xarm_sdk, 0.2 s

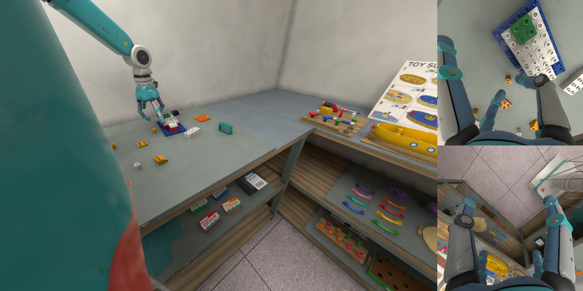R 456 -360 351, 0 0 -100, 1 100 0, 126, tips 0 -73 123, 72 0 123, 0 72 123, -72 0 123. L 272 685 82, 1 2 -100, 100 9 1, 27, tips 0 20 123, 96 0 108, 0 -20 123, -94 0 110. Base. Head 52 34. Camera 131 69 327, 51 65 -57, 78 -62 0
right.set_servo_cartesian([455.6, -360.2, 351.3, -179.8, -0.1, 179.5])
right.set_gripper_position(850)
right.move_thumb(0.0, -72.6, 123.2)
right.move_index(72.4, 0.0, 123.3)
right.move_middle(0.0, 72.5, 123.2)
right.move_ring(-72.5, 0.0, 123.2)
left.set_servo_cartesian([271.9, 685.4, 82.4, 179.2, -1.2, 95.0])
left.set_gripper_position(181)
left.move_thumb(0.0, 20.1, 122.8)
left.move_index(96.3, 0.0, 108.2)
left.move_middle(0.0, -20.1, 123.3)
left.move_ring(-94.4, 0.0, 110.2)
base.move(0.0, 0.0, 0.0)
head.move(51.6, 34.5)

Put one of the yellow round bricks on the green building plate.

right.set_servo_cartesian([456.1, -360.1, 351.1, -179.8, -0.2, 179.5])
right.move_thumb(0.0, -72.5, 123.2)
right.move_index(72.3, 0.0, 123.3)
right.move_middle(0.0, 72.3, 123.3)
right.move_ring(-72.3, 0.0, 123.3)
left.set_servo_cartesian([256.7, 673.6, 79.2, 179.3, -0.7, 96.8])
left.set_gripper_position(184)
left.move_thumb(0.0, 20.2, 122.8)
left.move_index(96.4, 0.0, 108.0)
left.move_middle(0.0, -20.6, 122.7)
left.move_ring(-96.6, 0.0, 107.9)
head.move(51.5, 34.5)
